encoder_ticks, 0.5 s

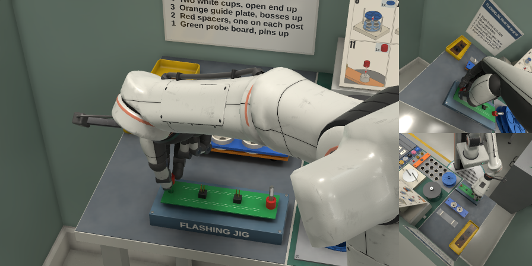R joints 3 3 116 -56 53 65, 589 -121 84, 0 0 -100, 57 -82 0, 7, tips 22 50 177, 34 78 178, 9 79 178, -15 61 80, -31 59 73. Torso joints 366. Base. Camera -105 412 892, 58 -51 -63, -68 -74 -3
2082,2077,3363,1408,2651,2782,7,22,50,177,34,78,178,9,79,178,-15,61,80,-31,59,73,366,0,0,2048

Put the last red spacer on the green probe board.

2081,2094,3383,1391,2620,2827,0,22,56,175,33,75,177,9,76,176,-15,61,79,-30,59,73,366,0,0,2048
